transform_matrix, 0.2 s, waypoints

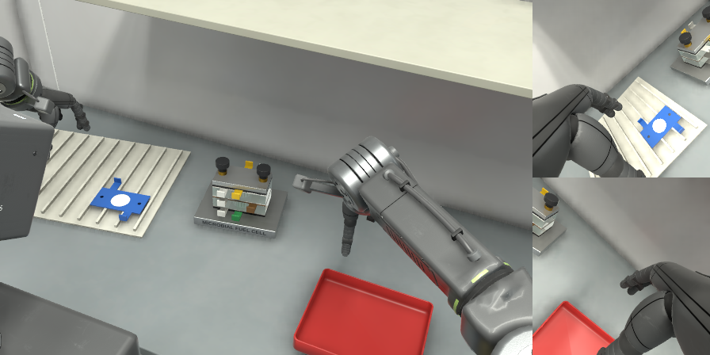R 507 -259 1006, 0 0 -100, 100 0 0, 81, tips 13 -11 103, 20 89 104, 5 90 105, -9 34 56, -18 33 50. L 480 242 1040, 0 0 -100, -100 0 0, 81, tips 13 11 103, 20 -89 104, 5 -90 105, -8 -34 55, -18 -32 50. Base. Camera -113 -336 1575, 74 27 -62, 37 -93 4
right matrix: 0.000 1.000 -0.004 0.507 1.000 0.000 -0.001 -0.259 -0.001 -0.004 -1.000 1.006; gripper: 0.081; thumb: 0.013 -0.011 0.103; index: 0.020 0.089 0.104; middle: 0.005 0.090 0.105; ring: -0.009 0.034 0.056; little: -0.018 0.033 0.050
left matrix: 0.001 -1.000 -0.003 0.480 -1.000 -0.001 0.000 0.242 0.000 0.003 -1.000 1.040; gripper: 0.081; thumb: 0.013 0.011 0.103; index: 0.020 -0.089 0.104; middle: 0.005 -0.090 0.105; ring: -0.008 -0.034 0.055; little: -0.018 -0.032 0.050
base: 0.000 0.000 0.000

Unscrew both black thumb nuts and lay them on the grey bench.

right matrix: 0.000 1.000 -0.001 0.506 1.000 0.000 0.000 -0.260 0.000 -0.001 -1.000 1.006; thumb: 0.013 -0.010 0.103
left matrix: 0.001 -1.000 -0.001 0.479 -1.000 -0.001 0.000 0.241 0.000 0.001 -1.000 1.041; thumb: 0.013 0.010 0.103
base: 0.034 0.007 -0.007
